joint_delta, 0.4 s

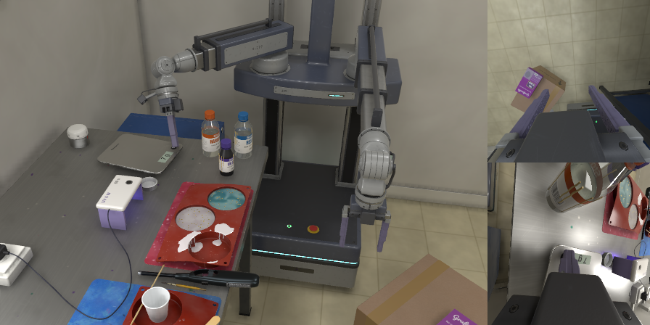R joints 42 22 12 34 -78 -142, 493 -400 795, 52 26 -82, 84 2 54, 0. L joints 0 162 180 0 -90 0, 792 171 750, 0 0 -100, 0 -100 0, 80. Torso joints 499. Camera 1741 51 1616, -81 -15 -56, -19 98 0

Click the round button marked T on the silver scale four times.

R517495495548512490501
